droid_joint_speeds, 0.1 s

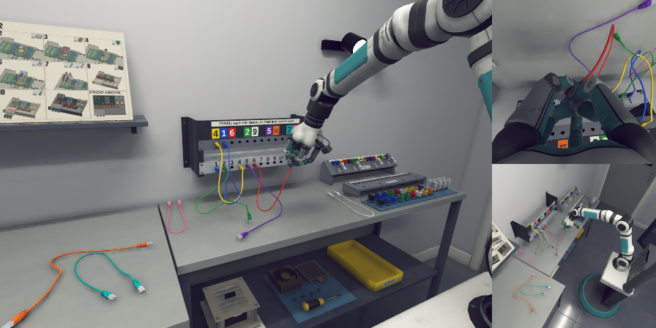R joints 9 20 94 11 47 -50, 684 -58 1073, 35 9 -93, 76 56 34, 4, tips 0 0 139, -14 5 114, 10 11 147, -3 15 139, 21 7 89. Torso joints 653. Base. Camera -11 447 1308, 87 -40 -27, -41 -91 2

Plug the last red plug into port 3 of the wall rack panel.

[0.01, -0.02, 0.28, -0.48, -0.21, 1.42, 1.00, 0.000, 0.000, 0.000, 0.000, 0.000, 0.000, 0.000, 0.000, 0.000, 0.000, 0.000, 0.000, 0.000, 0.000, 0.000, 0.000, 0.000, 0.000, 0.00]
